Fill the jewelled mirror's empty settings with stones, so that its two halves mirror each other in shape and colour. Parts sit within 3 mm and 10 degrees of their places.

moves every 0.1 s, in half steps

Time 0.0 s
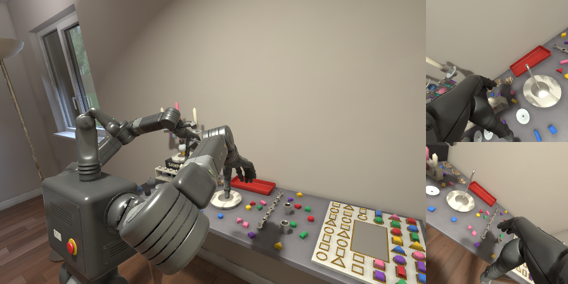C516 R510589413500600500554500584096t515488623i521606624m504606625r487607622l472604602e478549317 L468586492500600500446500416096t515512623i521394624m504394625r487393622l472396602e384555503

R497498501 L497498501
R497494501 L497494501
R497484498e512502496 L497484498e506502499
R497470498501500498500e519496493 L495470497501500498500e508498498
R497458498e523484491 L496456495e507490493
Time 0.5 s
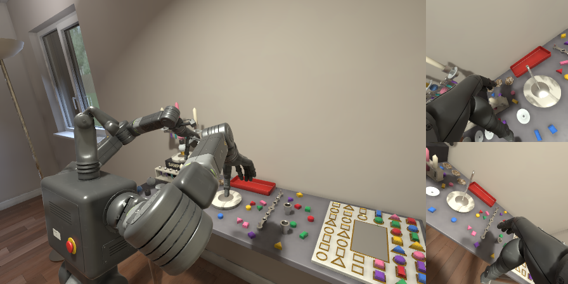C516 R510586413500600500554500584096t515488623i521606624m504606625r487607622l472604602e480549316 L468583492500600500446500416096t515512623i521394624m504394625r487393622l472396602e384555503

R497450498e522472495 L497448498e506480490
R497442498e523468498 L496442500e507474485
R497444501e518464497 L497446501e506470487
R496452502e515464498 L497454501e503470488
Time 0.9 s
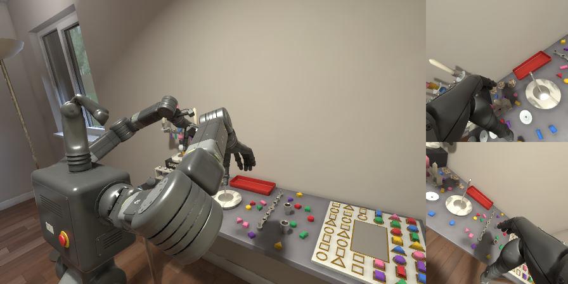C516 R510577412500600501554499584096t515488623i521606624m504606625r487607622l472604602e484543315 L468574491501600500446501416096t515512623i521394624m504394625r487393622l472396602e385550501

R497454501e513464499 L499456502e503470488
R497456501e511464498 L499456502e502470489
R497456501e511464498 L497456501e503468488
R499456502e511464498 L497458501e502468489
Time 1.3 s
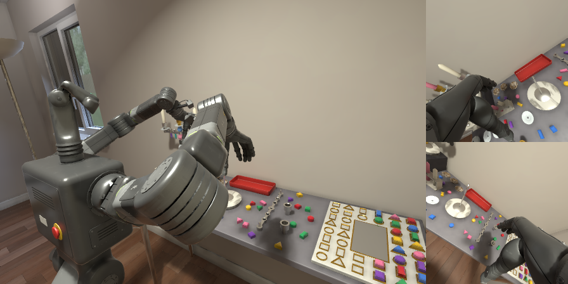C516 R510568412500600500554500584096t515488623i521606624m504606625r487607622l472604602e486536315 L468564491500600500446500416096t515512623i521394624m504394625r487393622l472396602e385544499

R499452502e510462499 L497454501e502466489
R498456503e510464499 L499458502e504468490
R498458503e510464499 L499458502e504468490
R499456502e510464499 L499458502e504468490
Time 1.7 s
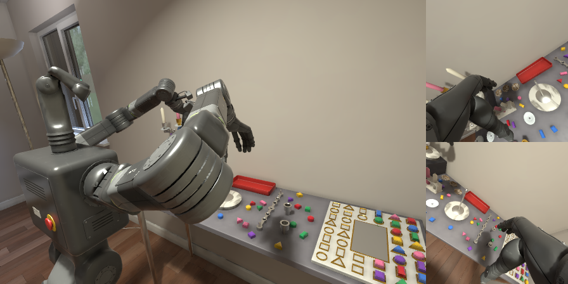C516 R510559412500600500554499584096t515488623i521606624m504606625r487607622l472604602e488528315 L468556491500600500446500416096t515512623i521394624m504394625r487393622l472396602e385537497

R499454502e510462499 L499456502e504466490
R499452502e509460501 L499454502e505466492
R498450503e509460501 L498450503e506466490
R498452503e508462503 L498452503e508468491
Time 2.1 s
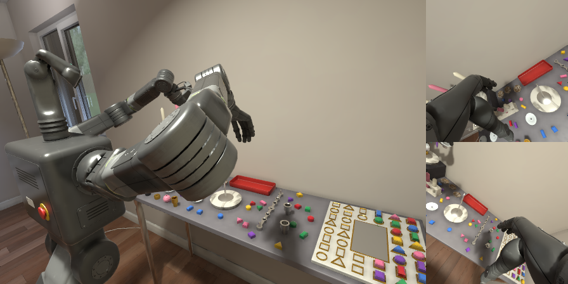C516 R510550412500600501554499584096t515488623i521606624m504606625r487607622l472604602e490520316 L468547491500600500446501416096t515512623i521394624m504394625r487393622l472396602e386531496

R498456503e509466501 L496458502e507472493
R499456502e511466502 L497460501e509474494
R499460502e511468502 L499462502e510476495
R497468501e511474502 L500470500e510484495
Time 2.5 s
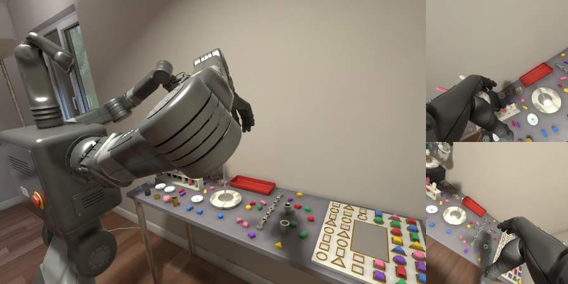C516 R510542413500600500554499584096t515488623i521606624m504606625r487607622l472604602e492513316 L468539492500600500446501416096t515512623i521394624m504394625r487393622l472396602e387526495

R496482502499500502500e509488501 L497482501499500502500e512498496
Re508500503 Le510506495
R497496501
hold
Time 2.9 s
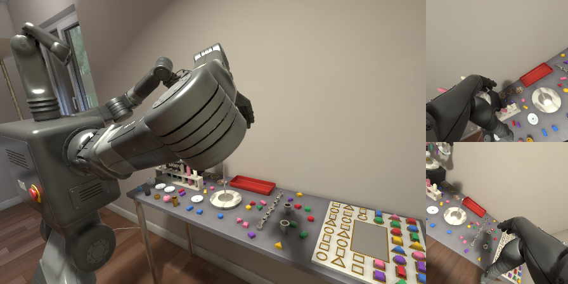C516 R510540413499600500554500584096t515488623i521606624m504606625r487607622l472604602e493512316 L468537492500600500446500416096t515512623i521394624m504394625r487393622l472396602e389526494

hold
hold
L493482493e497480498
L488468485e489460498
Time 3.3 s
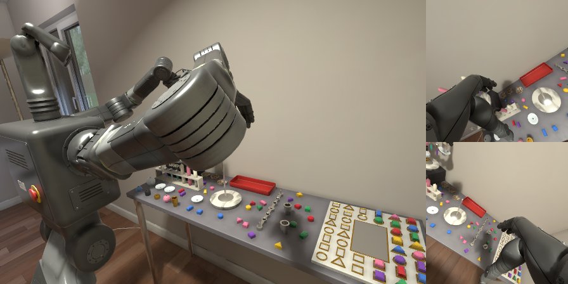C516 R510540413500600500554500584096t515488623i521606624m504606625r487607622l472604602e493512316 L468536491499600500446499416096t515512623i521394624m504394625r487393622l472396602e388525494

L481442474e480430494
L473426464e478408486
L467408455e473390476
L464404451e468388468
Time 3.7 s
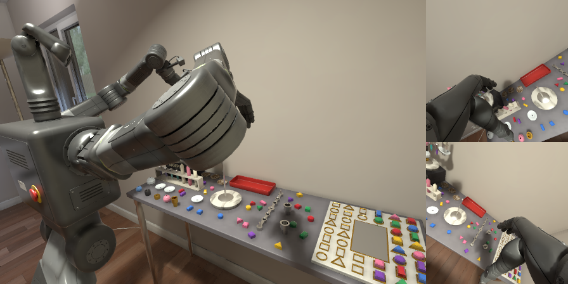C516 R510540413500600500554500584096t515488623i521606624m504606625r487607622l472604602e493512316 L464524485500600500446500416096t515512623i521394624m504394625r487393622l472396602e384509492

L466404453e465390459
L470412457e463398453
L475432468e470422457
L482452477e478446467
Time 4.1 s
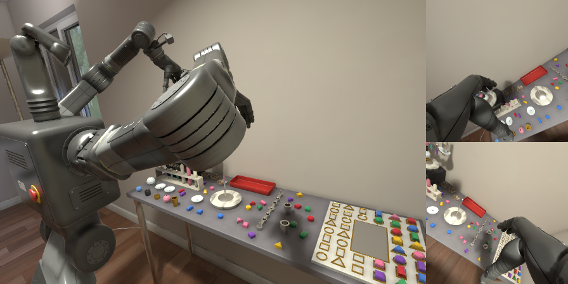C516 R510540412500600500554500584096t515488623i521606624m504606625r487607622l472604602e493512316 L458507476500600500446500416096t515512623i521394624m504394625r487393622l472396602e377489484

L489476491e490472482
hold
hold
hold
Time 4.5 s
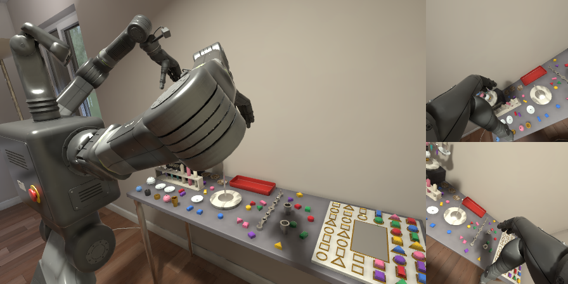C516 R510540412500600500554500584096t515488623i521606624m504606625r487607622l472604602e493512316 L457504475500600500446500416096t515512623i521394624m504394625r487393622l472396602e375486482

hold
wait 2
L497496501
hold
hold
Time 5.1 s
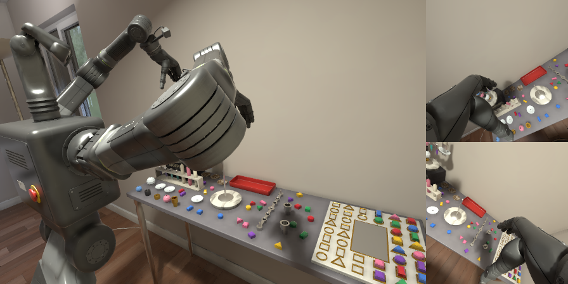C516 R510540413500600500554500584096t515488623i521606624m504606625r487607622l472604602e493512316 L457504475500600500446500416096t515512623i521394624m504394625r487393622l472396602e376486482

hold
hold
R500508504498498499500
R503532514496490500500
R507568523493480500500 L496500502
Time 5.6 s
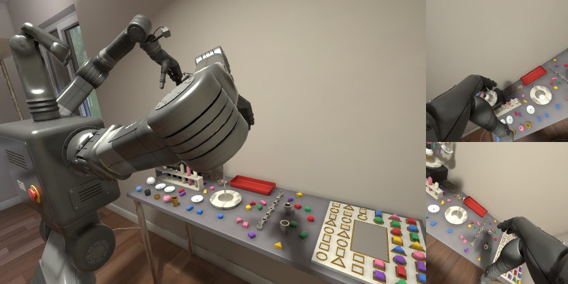C516 R511544414500600498551501586096t515488623i521606624m504606625r487607622l472604602e494512317 L457504475500600500446500416096t515512623i521394624m504394625r487393622l472396602e376486482

R507608533488468500500
R500646540487458499500
R482678543486448500500 L499498502
R457698541489440502500
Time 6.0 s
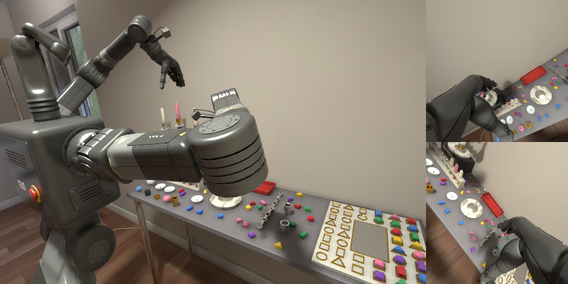C516 R510574421501599489523510597096t515488623i521606624m504606625r487607622l472604602e503526323 L457504475500600500446500416096t515512623i521394624m504394625r487393622l472396602e375486482

R425708536492434502500
R397704527498430503500
R372692516504430505500
R359664505508436505500
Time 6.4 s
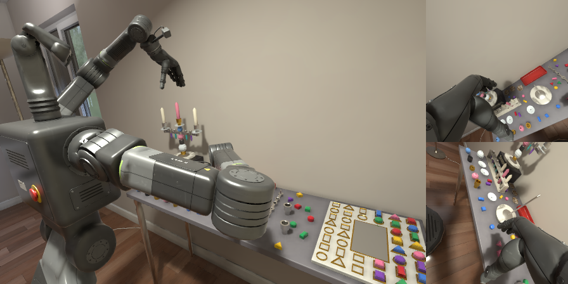C516 R490613425503599489477511597096t515488623i521606624m504606625r487607622l472604602e507550331 L457504475500600500446500416096t515512623i521394624m504394625r487393622l472396602e375486482

R356634499513444506500
R369600497515454507500
R390570494512464507500
R427540496508476505500
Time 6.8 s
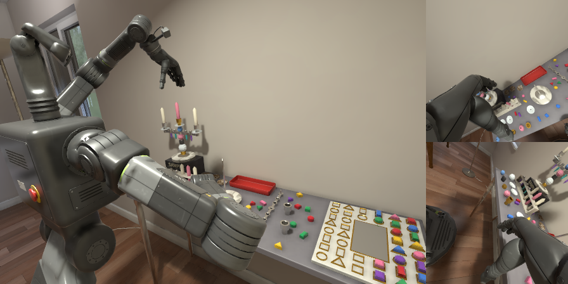C516 R466632425501600498450502586096t515488623i521606624m504606625r487607622l472604602e503568333 L457504475500600500446500416096t515512623i521394624m504394625r487393622l472396602e376486482

R463518498505488503500
hold
hold
hold
hold
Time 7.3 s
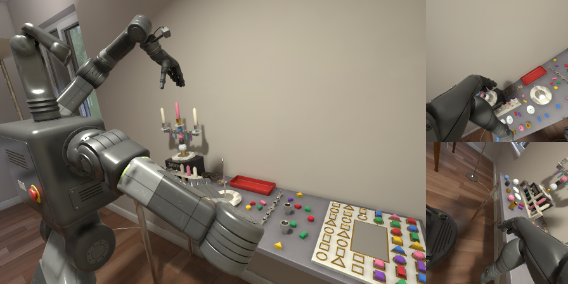C516 R464633425500600500447500585096t515488623i521606624m504606625r487607622l472604602e502570334 L457504475500600500446500416096t515512623i521394624m504394625r487393622l472396602e376486482

hold
hold
R497496501
hold
R497496501
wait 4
Ri501500500r500489501l500498501
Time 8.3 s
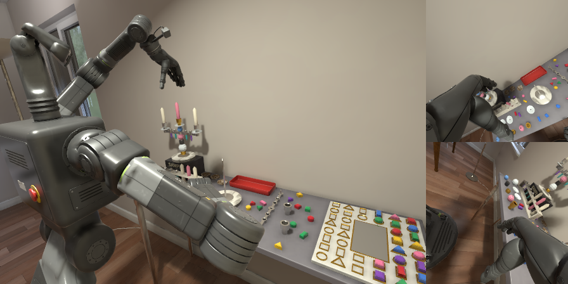C516 R463633425500600500447500585096t515488623i521606624m504606625r487607622l472604602e502570334 L457504475500600500446500416096t515512623i521394624m504394625r487393622l472396602e376486482

Ri502500500m501500500r500458494l502476507
R497498501i502500500m502500500r502437467l506446496
Rm502500500r503450448l507440468
Rl505463455
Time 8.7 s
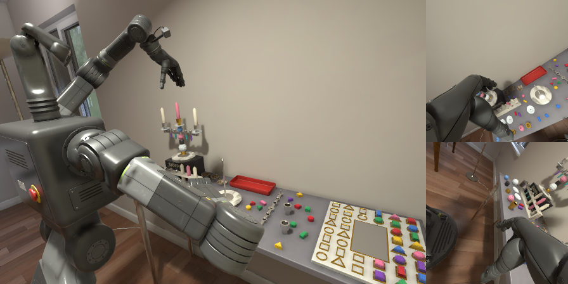C516 R463633425500600500447500585096t515488623i523605624m505606625r489549602l476561605e502570334 L457504475500600500446500416096t515512623i521394624m504394625r487393622l472396602e376486482

Rl501489465
Rl500500486
Rr500501495l500501494
B502497500
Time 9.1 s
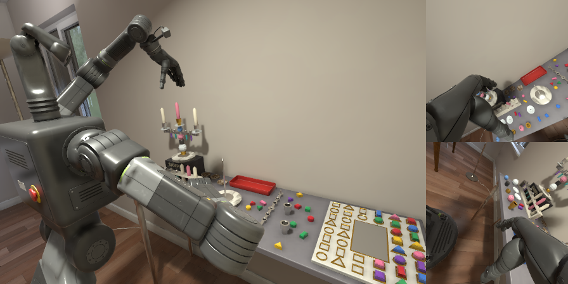C516 R463633425500600500447500585096t515488623i523606624m506606625r490539569l478538562e502570334 L457504475500600500446500416096t515512623i521394624m504394625r487393622l472396602e376486482

Rr500500498 B508490499
Rr500500499 B516480498
R506502502500500500500 L508502503500500500500 B524469497
B530460496
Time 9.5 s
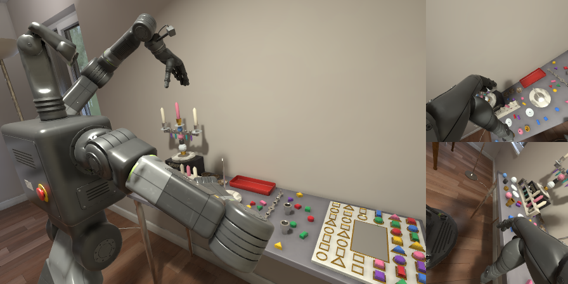C516 R471632425500600500447500585096t515488623i523606624m506606625r490540566l479539560e510570334 L464503475501600500445500416096t515512623i521394624m504394625r487393622l472396602e385486483

B535453495
B538449494
B541446494
B541446494
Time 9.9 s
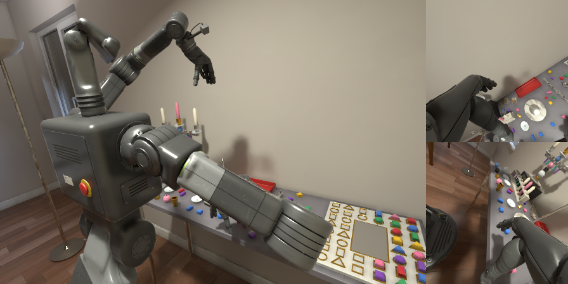C516 R495633426500600500448500586096t515488623i523606624m506606625r490540566l479539560e535570334 L490504476500600500444500417096t515512623i521394624m504394625r487393622l472396602e412486485

B539448495
B536452495
B531459496
B525468497
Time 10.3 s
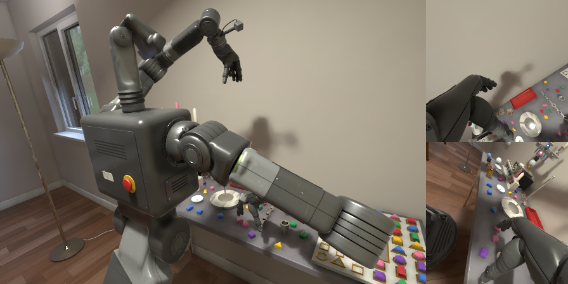C516 R524633426499600500450500587096t515488623i523606624m506606625r490540566l479539560e558571333 L520504476499600500443500418096t515512623i521394624m504394625r487393622l472396602e437486486

B518476498
B510487499
hold
L492496498
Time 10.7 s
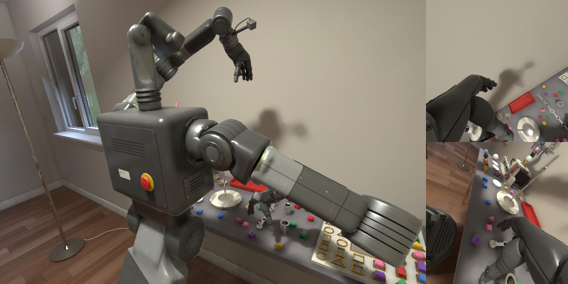C516 R532633426500600500450500587096t515488623i523606624m506606625r490540566l479539560e567571333 L528504476500600500443500418096t515512623i521394624m504394625r487393622l472396602e445486487

hold
R500498500
hold
hold
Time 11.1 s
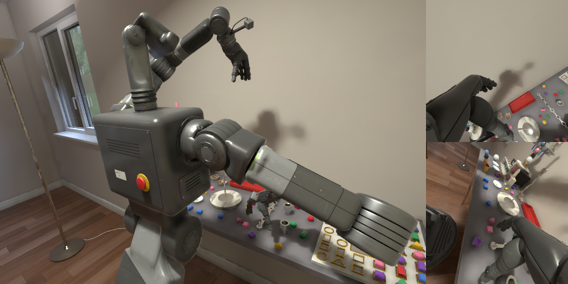C516 R531633426500600500450500587096t515488623i523606624m506606625r490540566l479539560e566570333 L527504476500600500443500418096t515512623i521394624m504394625r487393622l472396602e446486486

hold
hold
hold
hold
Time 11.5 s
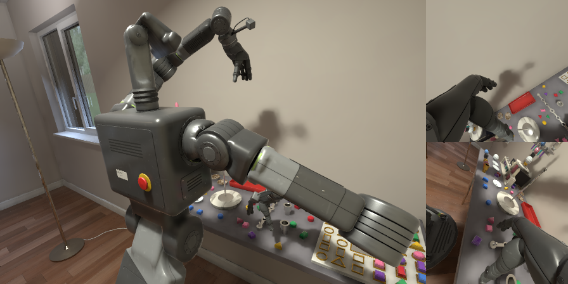C516 R532633426500600500450500587096t515488623i523606624m506606625r490540566l479539560e566570333 L527504476500600500443500418096t515512623i521394624m504394625r487393622l472396602e446486487

hold
E503508
E512529
E523552
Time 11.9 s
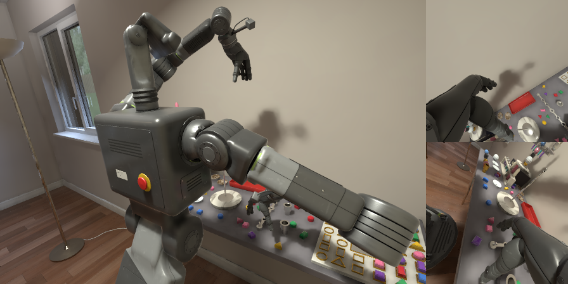C516 R532633426500600500450500587096t515488623i523606624m506606625r490540566l479539560e566570333 L528504476500600500443500418096t515512623i521394624m504394625r487393622l472396602e446486486

E528564
E523553
hold
hold
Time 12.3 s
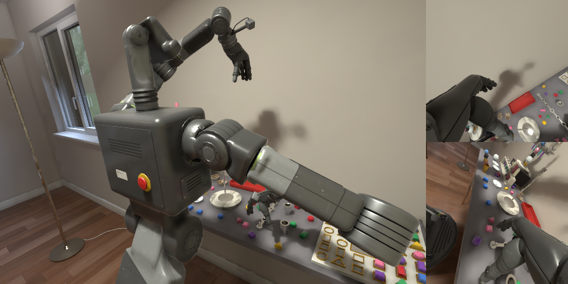C516 R532633426500600500450500587096t515488623i523606624m506606625r490540566l479539560e566570333 L527504476500600500443500418096t515512623i521394624m504394625r487393622l472396602e446486487

hold
hold
hold
hold
R490492507500498500500t500501500i500497501m500499500
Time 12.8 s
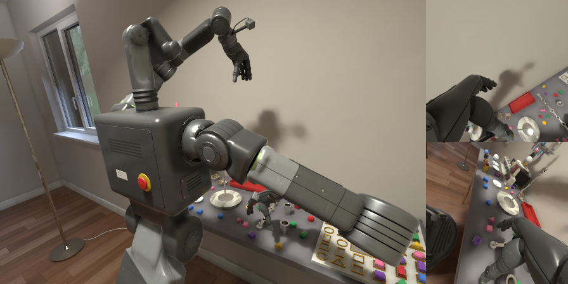C516 R532633426500600500450500587096t515488623i523605624m506606625r490540566l479539560e566570333 L527504476500600500443500418096t515512623i521394624m504394625r487393622l472396602e446486487

R478486513500496500500t500506501i500490501m500493500
R464486525500492500500t500512501i500486501m500488500
R452490531500488500500t500514501i501488500m500488500
R442494541500486500500t500511500i501489500m500488500
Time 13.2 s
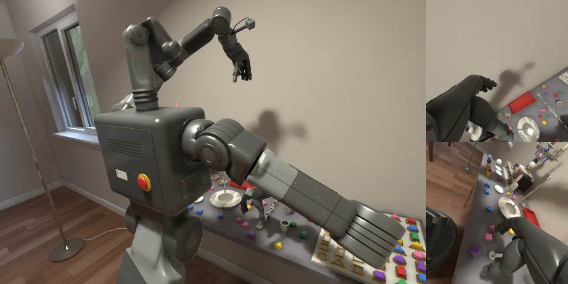C516 R525631431500600500445500583075t515501624i524590626m506594625r490540566l479539560e565577338 L527504476500600500443500418096t515512623i521394624m504394625r487393622l472396602e446486487

R435496544500484500500t500509500i500489500m500488500
R430498547500484500500t500511500i500489500m500488500
R426500549500482500500t500513500i500489500m500488500
R426502549500482500500t500511500i500489500m500488500
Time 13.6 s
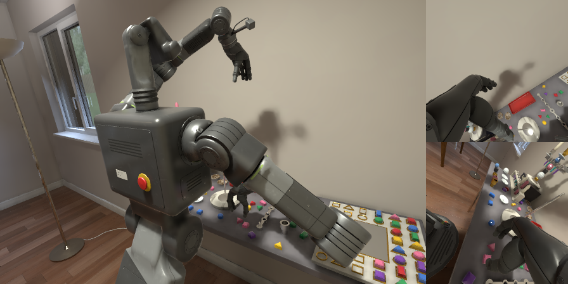C516 R511631440500600500436500577047t515515624i524576626m506578625r490540566l479539560e561590351 L527504476500600500443500418096t515512623i521394624m504394625r487393622l472396602e446486486

R427504550500482500500t500510500i500494500m500495500
R427504550500482500500t500502500i500496500m500495500
R427504550501482498500t500503500i500499500m500497500
R426504549501482498500i500498500m500498500
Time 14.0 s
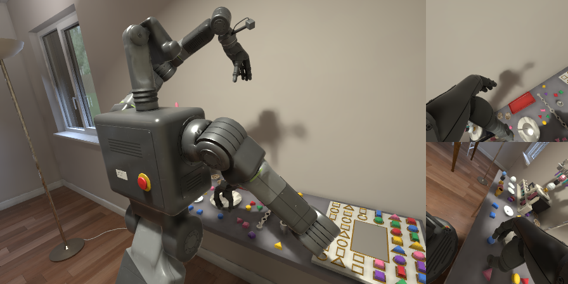C516 R498632450500600500427500568035t515521624i524570626m506571625r490540566l479539560e555599368 L528504476500600500443500418096t515512623i521394624m504394625r487393622l472396602e446486486

R427506548500482500500t501511498i499494499m500495499r500501498l500500498
R427508548500482500500t500502500i500499500m500499500r500501500l501500500
R426510549500482500500i500502500
R428512549502484501500r500500501l500500501
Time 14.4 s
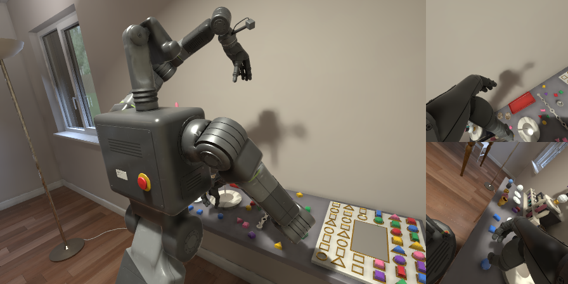C516 R483634459500600499419501559030t515524624i524569625m506570625r490541566l479539560e547604384 L528504476500600500443500418096t515512623i521394624m504394625r487393622l472396602e446486486

R431514546502484501500
R437518540502484501500
R445522536500486500500
R460526527500488500500
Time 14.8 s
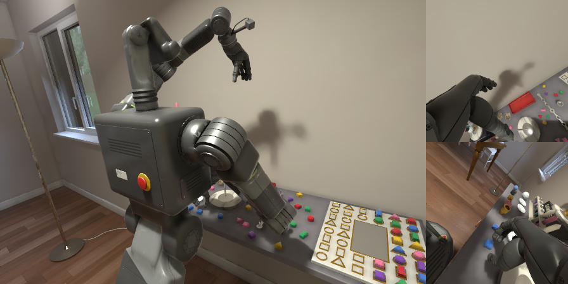C516 R473638466500600500414500551032t515523624i524570625m506570625r490541566l479539560e539605395 L527504477500600500443500418096t515512623i521394624m504394625r487393622l472396602e446486486

R472528517500490500500
R484520508
hold
hold
